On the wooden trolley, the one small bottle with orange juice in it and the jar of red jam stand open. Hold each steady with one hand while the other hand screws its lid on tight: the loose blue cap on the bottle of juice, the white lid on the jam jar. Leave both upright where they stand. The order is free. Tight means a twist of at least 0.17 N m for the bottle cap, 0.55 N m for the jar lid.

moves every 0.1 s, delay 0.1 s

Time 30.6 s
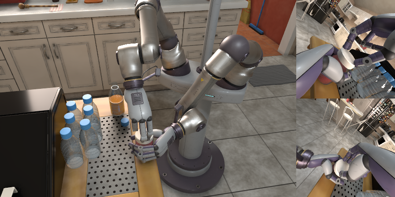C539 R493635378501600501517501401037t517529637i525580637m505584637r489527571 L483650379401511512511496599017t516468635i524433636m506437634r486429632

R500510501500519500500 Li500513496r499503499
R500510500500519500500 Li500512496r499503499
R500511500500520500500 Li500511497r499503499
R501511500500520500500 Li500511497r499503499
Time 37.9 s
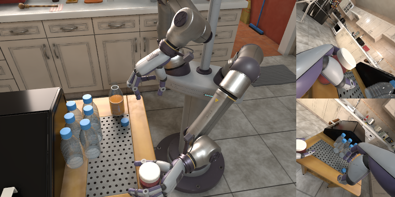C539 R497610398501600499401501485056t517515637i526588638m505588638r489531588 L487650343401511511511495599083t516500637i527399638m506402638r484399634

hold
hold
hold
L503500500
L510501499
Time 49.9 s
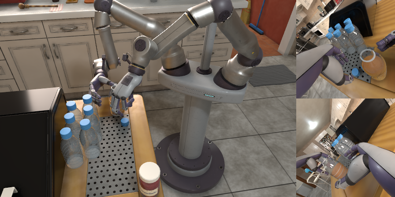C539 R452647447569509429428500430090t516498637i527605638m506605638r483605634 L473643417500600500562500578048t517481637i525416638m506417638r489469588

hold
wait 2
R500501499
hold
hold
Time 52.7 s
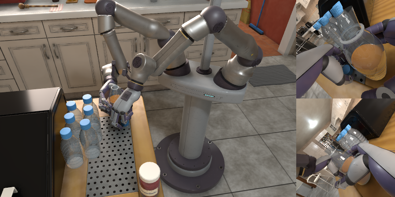C539 R466647432569509429428500430090t516498637i527605638m505605638r483605634 L471660416500600500562500578048t517481637i525416638m506417638r489469588

Ri499494500m500495500r500496500 Li500505500m500505500
Rt500503499i499494500m500495500r500496500 Lt500495500i500505500m500505500
Ri499494500m500495500r500496500 Lt500495500i500505500m500505500
Rt500503500i499494500m500495500r500496500 Lt500495500i500505500m500505500
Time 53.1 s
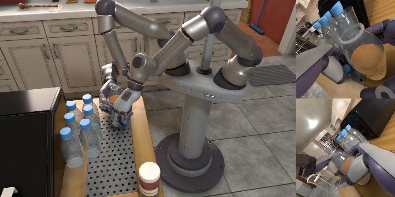C539 R466647432569509429428500430080t516502637i527598638m506599638r484600634 L471660416500600500562500578036t517475637i525422638m506422638r489469588

Rt500505500i499495500m500495500r500496500 Lt500495500i500505500m500505500
Rt500506500i499495500m500495500r500496500 Lt500495500i500505500m500505500
Ri499495500m500495500r500495500 Lt500500499i500505500m500500499
Rt500505500i500495500m500495500r500495500 Lt500493498i500503499m500503498r500500499
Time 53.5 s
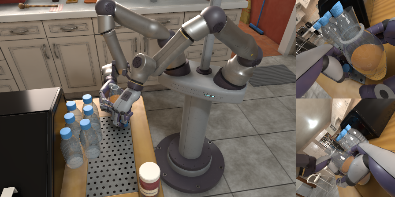C539 R466647432569509429428500430068t517507637i526591638m506593638r484595634 L471660416500600500562500578027t517471638i524428638m505427638r489469588

Rt500505500i500495500m500495500r500495500 Lt501481494i499508497m500509496r500501496
Rt500505500i500495500m500495500r500495500 Lt503470490i499512496m500514495r500502495
Rt500505500i500495500m500495500r500495500 Lt502477493i499510497m500511496r500501495
Rt500505500i500495500m500495500r500495500 Lr500501495
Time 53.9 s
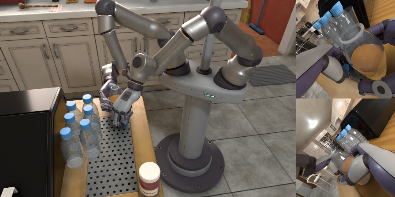C539 R466647432569509429428500430056t517513637i526585638m506587638r485590634 L471660416500600500562500578024t517469636i524429638m506428637r489470585

Rt500504500i500501500m500495500r500495500 Li499511497r500501495
Rt500504500i500501500m500495500r500495500 Lr500501495
Rt500504500i500502500m500495500r500495500 Lr500501495
Rt500504500m500495500r500494500 Lr500501495
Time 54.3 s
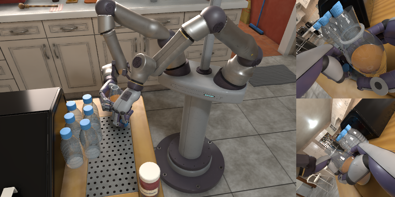C539 R466647431570509429428500430048t517517637i525584638m506581638r485584634 L471660416500600500562500578024t517469636i524429638m506428638r489472579

Rt500504500m500495500r500500499 Lr500501495
Rt500504500m500495500r500501500 Lr500500495
Rt501510499i500494499m500497499r500498499
Rt502522495i499487497m500494497
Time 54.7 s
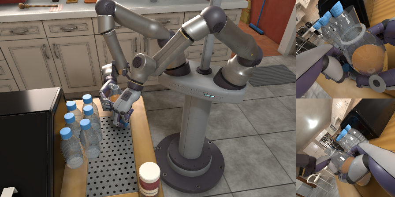C539 R466647432570509429428500430043t517520637i525584638m506577638r485581634 L471660416500600500562500578024t517469636i524429638m505428638r489473573

Rt502531491i499482496m500491496r500495499
Rt502528492i499486497m500490496
Rt501528492i499486497m500488496r500495499
hold
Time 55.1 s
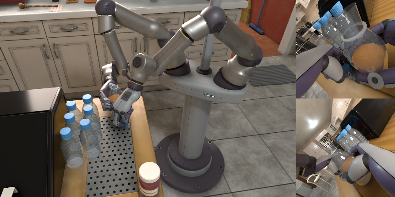C539 R466647432569509429428500430035t518526636i525578637m506576638r486580633 L471660416500600500562500578024t517469636i524429638m506428638r489472571

hold
hold
L500491500
L500480499500499500500
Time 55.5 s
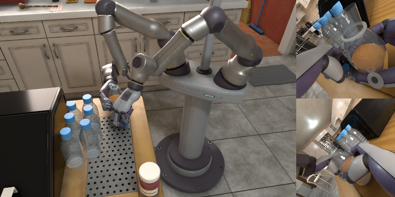C539 R466647431569509429428500430035t517526636i525578637m505576638r486580633 L471660416500600500562500578024t517469636i524429638m505428638r489472571

L500468495500497500500
L500459492500495500500
L500452491500492500500t500479494r500500499
L500449492500489499500
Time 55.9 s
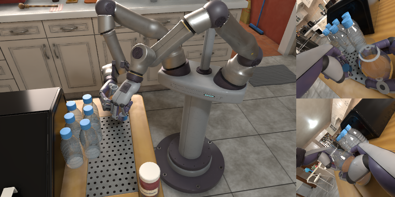C539 R466647431569509429428500430035t517526636i525578637m505576638r486580633 L471647414499600500559501581024t517469636i524429638m505428638r489472571

L498449496499486499500t501476492i499513496m500512495
L496450501499485499500t502473490i499514495m500514494
L494456510500483499500t502470489i499516495m500515494
L491464519500482500500
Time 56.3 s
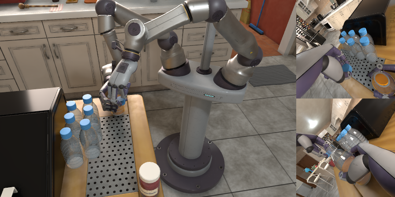C539 R466647431569509429428500430035t517526636i525578637m506576638r486580633 L470625412500600500542500591023t517469636i524429638m506428638r489472571

L487476530499482500500
L485486537499482499500
L485499540499484499500
Rt500527492i499487498 L487508538499487499500
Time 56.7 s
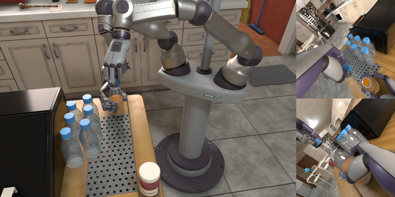C539 R466647431569509429428500430035t517526636i525578637m505576638r486580633 L465613424499600500517500599023t517468637i524429638m506428638r489472571

L492514525500492499500
L498516510
L500510502500499500500
hold
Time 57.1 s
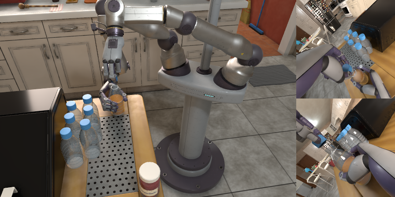C539 R466647431569509429428500430035t517525636i525578637m505575638r486580633 L462618435500600500504500600023t517468637i524429638m506428638r489472571

hold
hold
L500501500
L499502501
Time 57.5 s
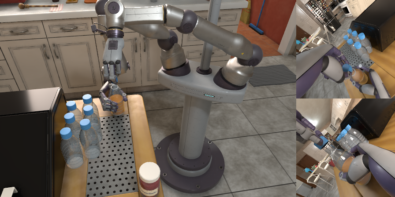C539 R466647432569509429428500430035t517525636i525578637m505575638r486580633 L462618435500600500504500600023t517468637i524429638m506428638r489472571

L499502502
L499504501
L500505500
L500505500
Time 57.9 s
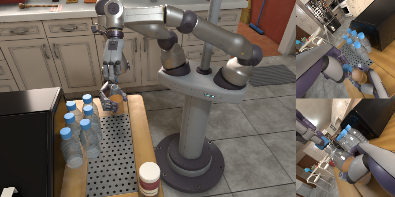C539 R466647432569509429428500430035t517525636i525578637m506575638r486580633 L461620436500600500504500600023t517468637i524429638m506428638r489472571

L500504500
L500505500
L500506500
R500500500 L500500500
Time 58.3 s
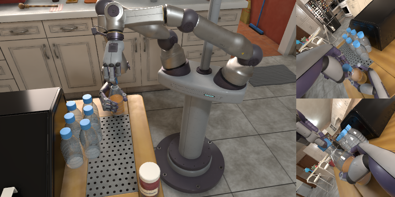C539 R466647431569509429428500430035t516525636i525578637m506575638r486580633 L461621436500600500504500600023t517468637i524429638m505428638r489472571

hold
hold
hold
hold
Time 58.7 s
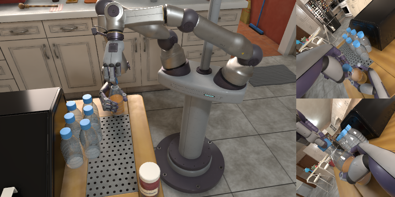C539 R466647431569509429428500430035t516525636i525578637m506575638r486580633 L461621436500600500504500600023t517468637i524429638m505428637r489472571

hold
hold
hold
hold
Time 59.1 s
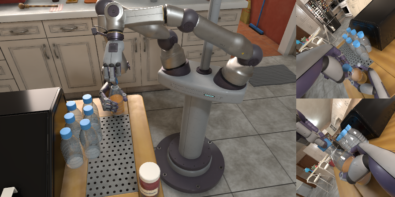C539 R466647431569509429428500430035t516525636i525578637m506575638r486580633 L461621436500600500504500600023t517468637i524429638m506428637r489472571

hold
L500500500
L500499499
hold
L499499500
hold
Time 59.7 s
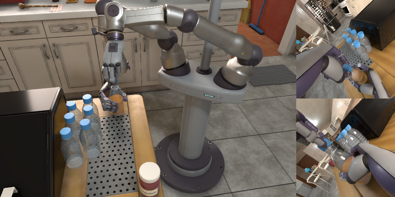C539 R466647431569509429428500430035t516525636i525578637m506575638r486580633 L462621436500600500504500600023t517468637i524429638m506428638r489472571

hold
L499501500
L499502500
L500502500
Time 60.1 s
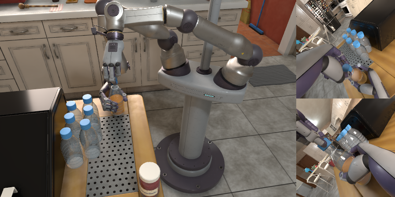C539 R466647431569509429428500430035t516525636i525578637m506575638r486580633 L461621436500600500504500600023t517468637i524429638m505428638r489472571

L500502500
L500503500
L501502500
L501500501
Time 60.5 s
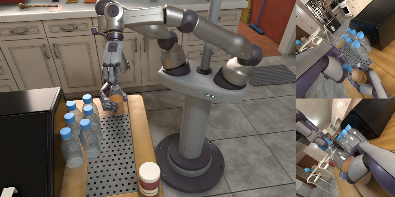C539 R466647432569509429428500430035t516525636i525578637m506575638r486580633 L461621436500600500504500600023t517468637i524429638m506428637r489472571

hold
L500500502
L502499501
hold
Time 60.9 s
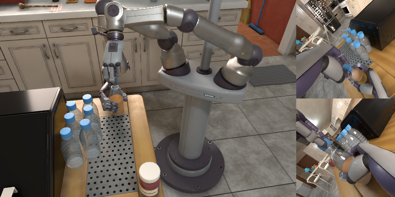C539 R466647432569509429428500430035t516525636i525578637m506575638r486580633 L461621436500600500504500600023t517468637i524429638m505428638r489472571

L499501500
L498502500
L499502500
L499503500
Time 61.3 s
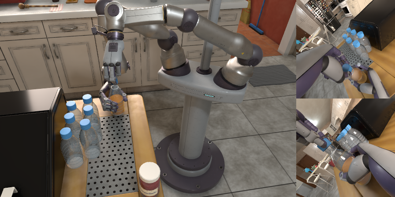C539 R466647431569509429428500430035t516525636i525578637m505575638r486580633 L461621436500600500504500600023t517468637i524429638m506428638r489472571

hold
L501503500
L502501498
hold
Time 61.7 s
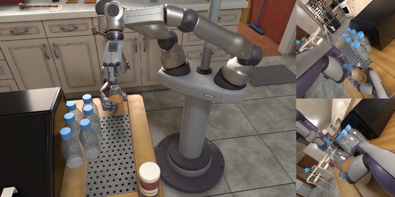C539 R466647432570509429428500430035t516525636i525578637m505575638r486580633 L461621436500600500504500600023t517468637i524429638m506428638r489472571

L501500498
L500498499
L499499499
L499502500
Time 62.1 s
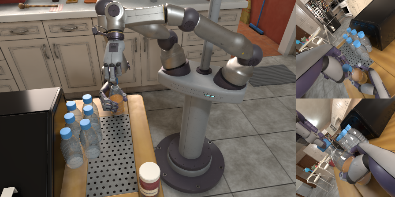C539 R466647431569509429428500430035t516525636i525578637m506575638r486580633 L462621436500600500504500600023t517468637i524429638m505428638r489472571

hold
L500502500
hold
L500502500t503471490i499517494
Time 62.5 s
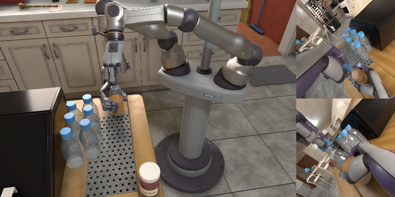C539 R466647432569509429428500430035t516525636i525578637m506575638r486580633 L462621436500600500504500600023t517468636i524429638m505428638r489472571

hold
hold
hold
hold
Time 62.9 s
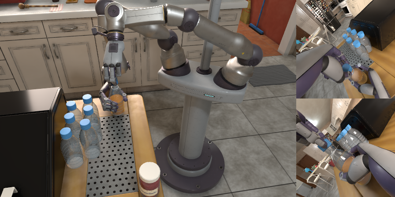C539 R466647432569509429428500430035t516525636i525578637m506575638r486580633 L462621436500600500504500600023t517468637i524429638m506428638r489472571

hold
hold
Rt502527493i500488498r500495499
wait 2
L499501500
hold
L498500500
L498499500
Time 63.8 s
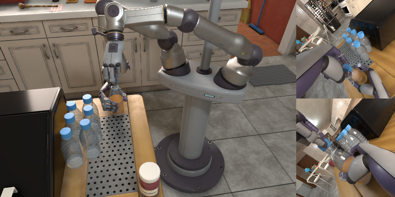C539 R466647432569509429428500430035t516525636i525578637m505575638r486580633 L462621436500600500504500600023t517469637i524429638m505428638r489472571

hold
L499499501
L498499502
hold
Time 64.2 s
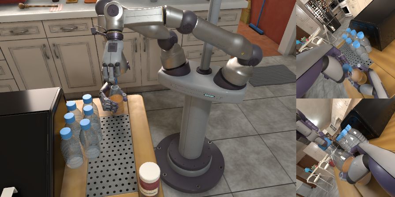C539 R466647431569509429428500430035t516525636i525578637m506575638r486580633 L461621436500600500504500600023t517469637i524429638m505429638r489472571

L500501500
hold
L500502500
hold
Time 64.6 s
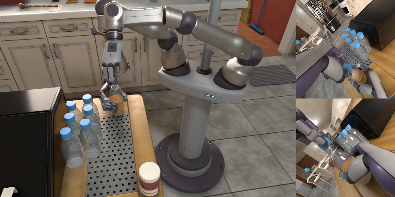C539 R466647431569509429428500430035t516525636i525578637m505575638r486580633 L461621436500600500504500600023t517469637i524429638m506429638r489472571

L501502500
L501502499501500500500
L501501500
L500501502
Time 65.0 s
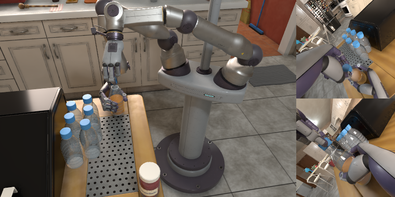C539 R466647431569509429428499430035t516525636i525578637m506575638r486580633 L461621436500600500504500600023t517469637i524429638m506429637r489472571

L500500502
L501499501
hold
L501501501
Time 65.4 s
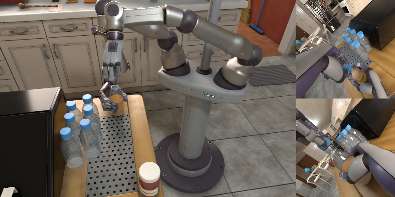C539 R466647432569509429428499430035t516525636i525578637m505575638r486580633 L461621437500600501504499600023t517469637i524429638m505429638r489472571

L500502501
hold
L500502499
L500502499
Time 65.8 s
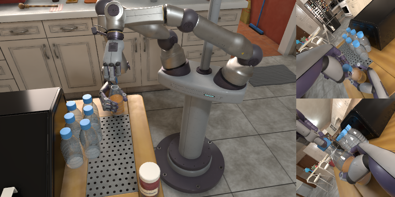C539 R466647432569509429428500430035t516525636i525578637m506575638r486580633 L461621437500600500504500600023t517469637i524429638m506429638r489472571

L500500500
L501500500
L502500500
L502499499
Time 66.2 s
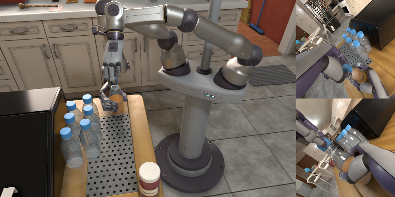C539 R466647432569509429428500430035t516525636i525578637m506575638r486580633 L462621437500600501504499600023t517469637i524430638m505429638r489472571

hold
L501500499t501470489
L501501499
L500502500
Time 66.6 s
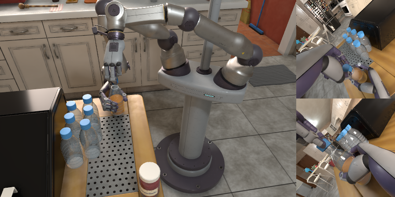C539 R466647431569509429428500430035t516525636i525578637m505575638r486580633 L462621436500600501504499600023t517469637i524430638m505429638r489472571

L499502500
L499503500
L499502501
L500501501
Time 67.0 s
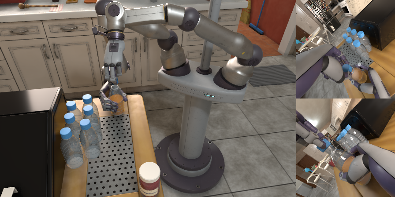C539 R466647431569509429428500430035t516525636i525578637m505575638r486580633 L462621436500600500504500600023t516469637i524430638m506429638r489472571

L500500500
hold
L501500498
L501499498
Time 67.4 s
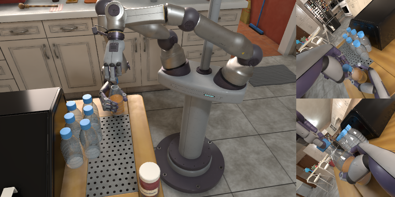C539 R466647432569509429428500430035t516525636i525578637m505575638r486580633 L462621436500600501504499600023t516469637i524430638m505429638r489472571

L500500499
L500501500
L500502500
Rt503527493i500487497m500488495r500495499
